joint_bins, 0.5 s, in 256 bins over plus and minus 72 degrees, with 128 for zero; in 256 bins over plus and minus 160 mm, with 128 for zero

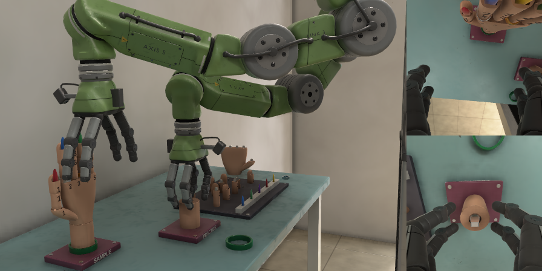R joints -49 8 25 70 134 128 98, 375 147 880, 0 0 -100, 8 100 0, 52, tips 18 -34 146, 18 34 146, -18 34 146, -18 -34 146. L joints 27 -24 90 43 126 140 -171, 437 382 1010, 0 0 -100, 0 -100 0, 126, tips 18 74 147, 18 -74 147, -18 -74 147, -18 74 147. Torso joints 803. Base. Camera -38 1029 1185, 39 -91 -16, -92 -39 -3

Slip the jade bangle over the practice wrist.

108 118 127 140 127 129 147 126 128 125 128 128 131 128 128 131 128 128 125 128 128 129 128 128 128 128 128 255 128 128 128 128 128 128 128 128 128 128 128 128 128 128 128 128
